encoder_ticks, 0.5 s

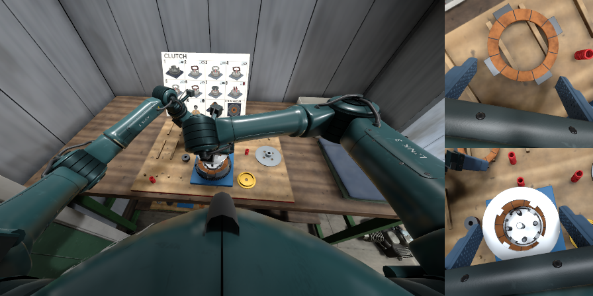R joints 82 9 -91 111 -131 100 104, 424 32 126, 55 -4 -84, -8 -100 0, 106. L joints 56 23 -50 72 -122 77 -13, 614 121 52, 29 -31 -90, -73 -68 0, 110. Torso joints 369. Base. Head 0 49. Camera 107 0 494, 66 0 -75, 0 -100 0
2978,2146,1010,3313,563,3185,3229,106,2688,2314,1482,2871,662,2922,1895,110,369,0,0,2048,2047,2603

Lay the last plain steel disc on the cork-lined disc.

2931,2144,954,3293,494,3143,3248,97,2670,2306,1473,2846,654,2887,1880,110,369,0,0,2048,2048,2603
